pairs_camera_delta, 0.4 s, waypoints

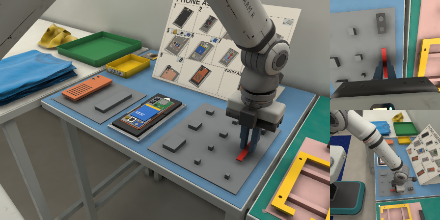R 195 81 650, 2 84 54, 79 31 -52, 11. Base. Camera 450, -2 -84 -54

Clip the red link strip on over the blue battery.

position x=-28 y=-34 z=-3 grip=-3 | base forward=+0 left=+0 turn_left=+0.0
